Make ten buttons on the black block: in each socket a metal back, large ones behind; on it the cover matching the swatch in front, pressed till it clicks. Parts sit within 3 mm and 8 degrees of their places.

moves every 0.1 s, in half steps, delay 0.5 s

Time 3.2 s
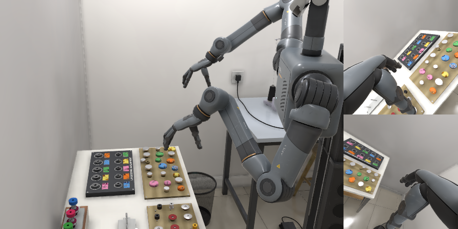C522 R534629661500600501401500511096t517487622i529606624m506607625r482607621e632534653 L515651544500600501599500488096t517513622i529394623m506393625r482393621e584653481

hold
B502500496
B509500484
B517499467
R498502504 L496502504 B525499451
B532498440
B537498434
R500502502 B538498429
B538497430
B536498433
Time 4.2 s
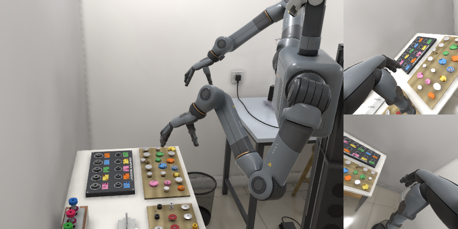C522 R539629670500600501402499520096t517487622i529606624m506607625r482607621e635534654 L510650555500600501598500480096t517513622i529394623m506393625r482393621e572653487

B532498442
B526499453
B519499465
R500498496 B510499482
hold
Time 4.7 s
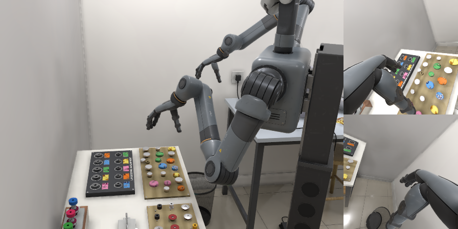C522 R552629693500600501409500542096t517487622i529606623m506607625r482607621e642534654 L497651588500600501591500458096t517513622i529394623m506393625r482393621e546653504

R500496494 L502498494
hold
R500500500
hold
hold
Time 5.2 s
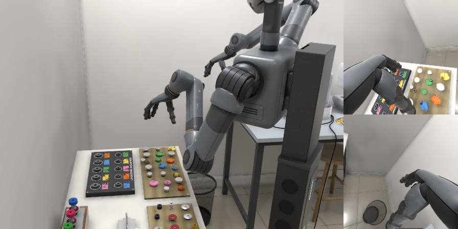C522 R562630705500600500416500554096t517487622i529606623m506607625r482607621e647534654 L494651608501600500584500446096t517513622i529394623m506393625r482393621e528653521

hold
hold
hold
hold
Lm500501500
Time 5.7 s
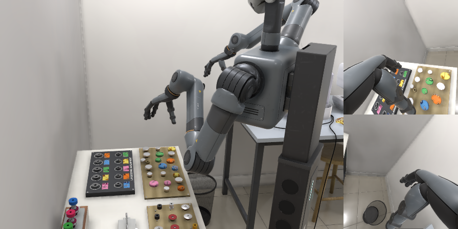C522 R562630704500600501415500553096t517487622i529606623m506607625r482607621e646534654 L494651607500600500584500446096t517513622i529394623m506393625r482393621e528653520

Lm500515500r501508501
Lm500547486r503537497
Li500501500m500555466r505562472
Lm500541455r504554453
Lm500518465r501527452
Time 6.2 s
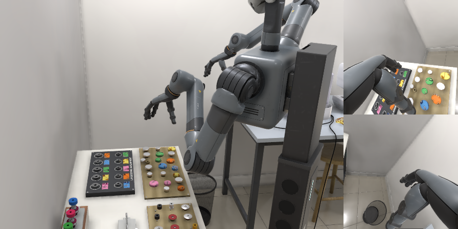C522 R562629704500600501416500553096t517487622i529606623m506607625r482607621e646534654 L494651607500600500584500446096t517513622i529394623m506393625r482393621e528653520

hold
Lr500500490
Lr500500497
L498502502t500495502i499510502
L496506504t500489502i498516500
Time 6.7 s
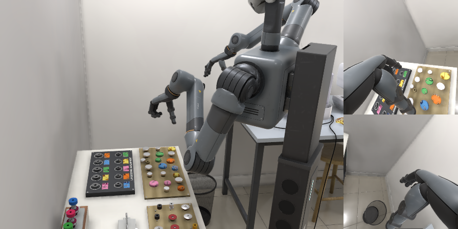C522 R562629704500600501416500554096t517487622i529606623m506607625r482607621e646534654 L494651607500600500584500446072t517513622i529395624m506453585r487459585e528653520

L492514510500498500500i499515498
L487522518t500489500i499511492
L481532525500498500500t500490495i499511485
L477542533t500490491i499511488
L473548539502498500500t500488485i499509493
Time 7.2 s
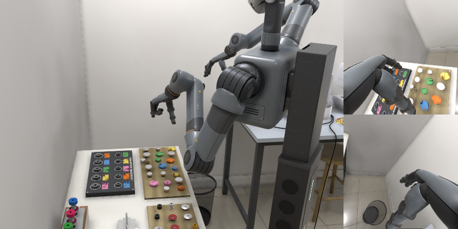C522 R562629704500600501416500554096t517487622i529606623m506607625r482607621e646534654 L494651607500600500584500446065t517510623i528401625m506457575r487460567e528653520

L468554543t500489488i500503498
L466558543500498502500t500492494i500501499
L466558543500496502500t500494501i499509497m500500498r500499498
L468558545t500497499i500502500m500499500r500499500
L468558545502498500500t501492496i500506498m500500499r500500499e469484519
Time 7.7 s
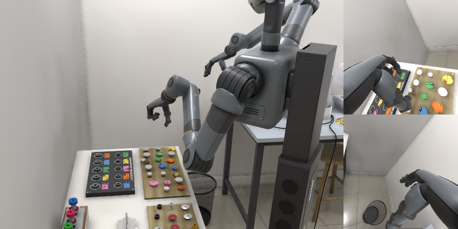C522 R562629704500600501416500554096t517487622i529606623m506607625r482607621e646534654 L488661615501600500585500448032t517489615i527425610m506457575r487460567e527653523

L469560539t501483493i499512495m500500497r500500497e461480515
L469562533502498502500t500502500i500497501m500500501r500500501e477486519
L477562529502498500500e487490520
L485558523502498500500m500500502r500500502e482488513
L489550516502496502500e482490509
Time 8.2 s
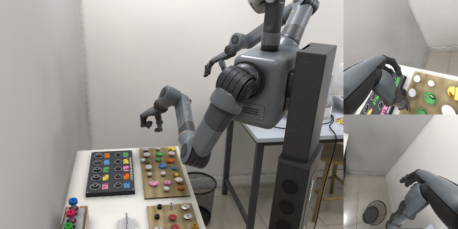C522 R562629704500600501416500554096t517487622i529606623m506607625r482607621e646534654 L481675626500600500586500450020t517480609i526430608m506456574r487459566e525652529

L492542508
L496530504
L500518502500498500500
L502510500
hold
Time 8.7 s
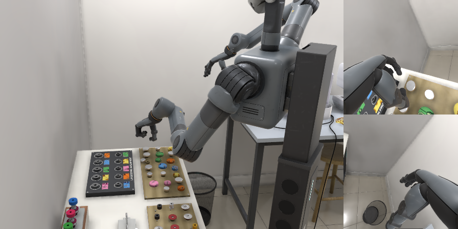C522 R562629704500600501416500554096t517487622i529606623m506607625r482607621e646534654 L474691634500600500587500451021t518480608i526428609m506456575r487460567e519648533

hold
hold
hold
L498510500
L498522500502500498500
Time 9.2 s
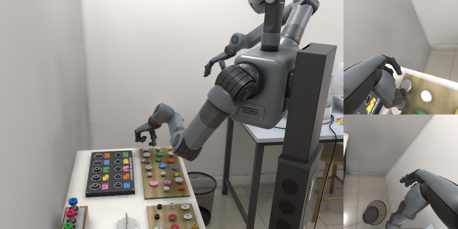C522 R562629704500600501416500554096t517487622i529606623m506607625r482607621e646534654 L474697635500600500588500453022t517480608i526428609m506456575r487460567e518647535

L498526500
L498524498t500498500i500502500
L500516500t500497499i500503499m500500499
L500512500t500498500i500501500m500499500
Lt500496499i500503499m500500499r500500499
Lt499500500i500500501m500500501r500501500
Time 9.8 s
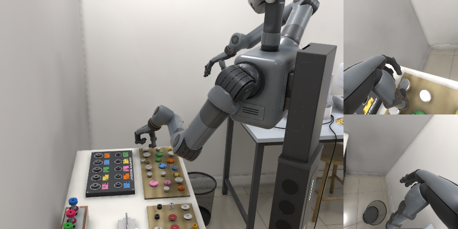C522 R562629704500600501416500554096t517487622i529606623m506607625r482607621e646534654 L473700635501600501588500453022t517480608i526428609m506456575r487460567e518647535

Lt500501500r500501500
Lt500497500i500504500
Lt500496500
Lt500496500i500505500r500499500
Lt500500499i500501500m500500499
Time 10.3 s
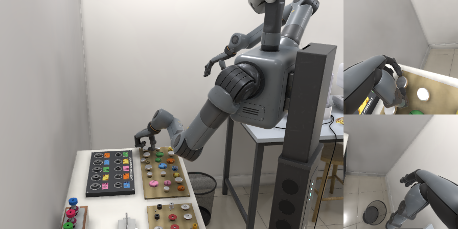C522 R562629704500600501416500553096t517487622i529606623m506607625r482607621e646534654 L473704635501600501588500453017t518477607i526431608m506456574r487460566e519648535

Lt501497499i500503499m500500498r500499499
Li500503498m500500497r500500497
L500496498t501496499i500504498m500500497
L500484498t501495499i500505498m500500497r500500497
L494466498t501494498i500506498m500500497
L484448495i499507498m500500497r500499498
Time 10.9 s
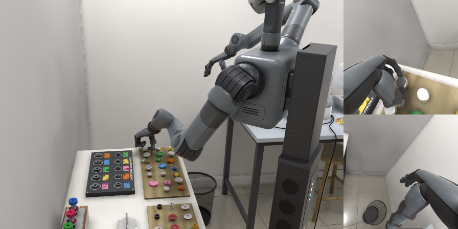C522 R562629704500600501416500554096t517487622i529606623m506607625r482607621e646534654 L473703635501600501588500453015t517476607i526433609m506456575r487460566e519648535

L458446487t501493497r500499498
L427460473t501492498i500508497m500500498r500499498
L407480465t501491497i500509496m500500498r500500498e459476485
L399492462
L397498462t501490496i499510495m500500498r500500498
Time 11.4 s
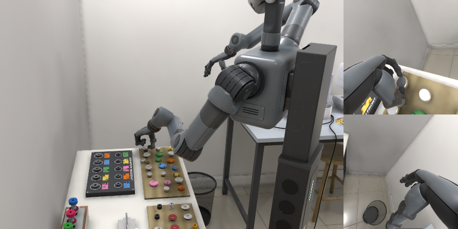C522 R562629704500600501416500554096t517487622i529606623m506607625r482607621e646534654 L473700634501600501588500453014t517475608i526433609m506456571r487459563e519648535

L397498462
L399498462t502489496i499512495m500500498r500499498
L403500465
L413504469500500502500t502487496i499513494m500499498
L429508473
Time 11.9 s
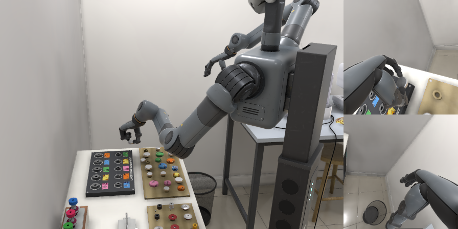C522 R562629704500600501416500554096t517487622i529606623m506607625r482607621e646534654 L454691628501600501588500453014t517475608i526433610m506456567r487459560e510643532

L451512480
L472514489
L490512496
L498504500
hold
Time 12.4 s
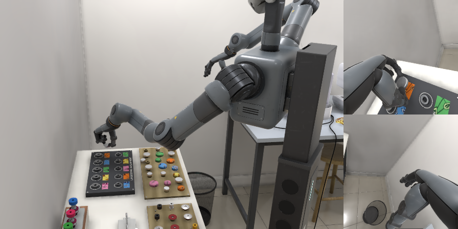C522 R562629704500600501416500553096t517487622i529606623m506607625r482607621e646534654 L427692618501600501588500453014t517475608i526434610m506456565r487458557e502635533

hold
hold
L500512500
L500522500
L500522500
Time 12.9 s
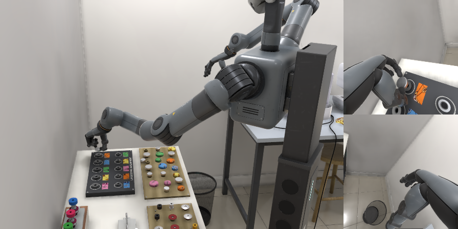C522 R562629704500600501416500554096t517487622i529606623m506607625r482607621e646534654 L420695616500600501588500453014t516475608i526434610m506455564r487458557e500633536

L500518500
L500518500
L500516500
hold
hold
hold
